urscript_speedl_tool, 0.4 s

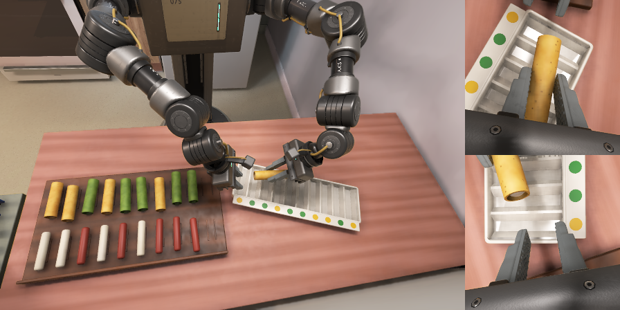R 83 643 276, 50 87 0, 0 0 -100, 30. L 184 633 298, -57 82 -5, -9 0 100, 27. Base. Camera 725, 9 87 49, 99 -10 0

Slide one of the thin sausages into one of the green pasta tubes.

speedl(in_tool([-0.075, 0.086, -0.041, -0.47, 0.00, 0.83]), a=5) # right
rq_move(186) # right
speedl(in_tool([-0.161, -0.089, -0.140, 0.59, 0.00, -0.86]), a=5) # left
rq_move(201) # left
set_base([0.000, 0.000, 0.000])
